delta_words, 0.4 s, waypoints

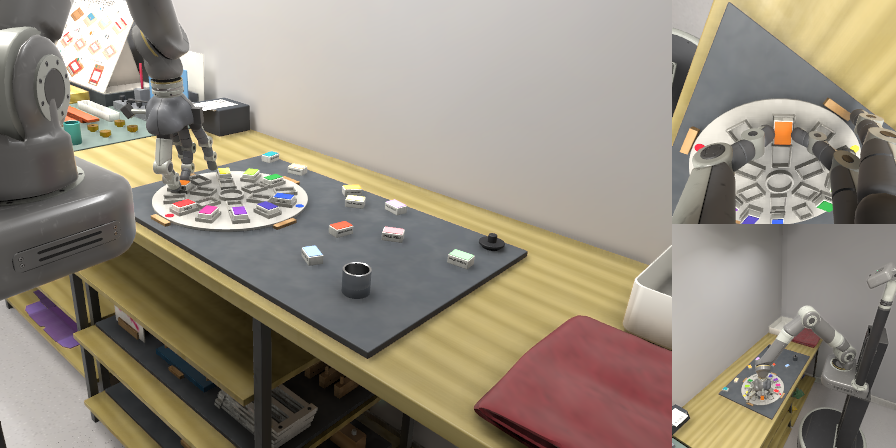R -302 444 1181, 5 100 5, 22 -6 97, 21, tips 0 -24 175, 30 95 176, 0 20 177, -30 94 176. Base. Camera 492, 2 41 91, 100 -4 0

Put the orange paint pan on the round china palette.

R up 2 open 5t500497500i500500500m500503500r500501500 B500500500
